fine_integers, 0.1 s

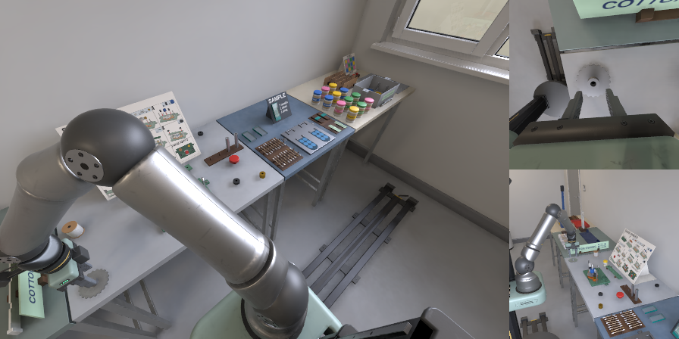R 425 352 54, 0 0 -100, 100 -1 0, 44. Base. Camera -6 100 675, 53 -43 -73, -64 -77 0
42465,35214,5360,22242,22122,-18,4366,0,0,0

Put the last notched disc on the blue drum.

42215,36322,4960,22256,22139,41,4366,1,-4,-1
